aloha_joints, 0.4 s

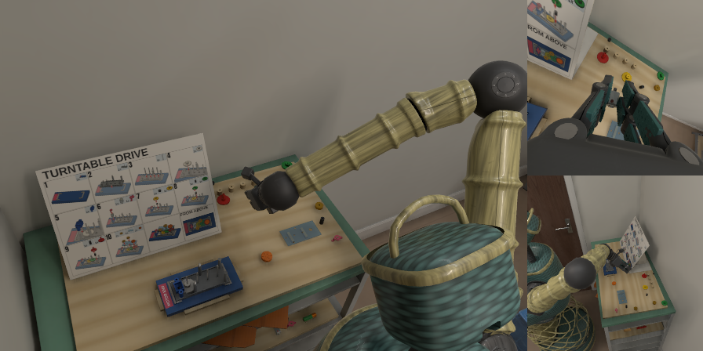R joints 140 21 56 128 -100 -64 91, 632 14 174, 63 -6 -77, 17 -96 22, 19. Torso joints 483. Camera -80 359 1059, 63 -32 -71, -37 -92 8
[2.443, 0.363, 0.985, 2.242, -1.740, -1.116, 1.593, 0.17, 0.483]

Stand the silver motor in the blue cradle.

[2.443, 0.258, 1.026, 2.173, -1.577, -1.174, 1.371, 0.10, 0.483]
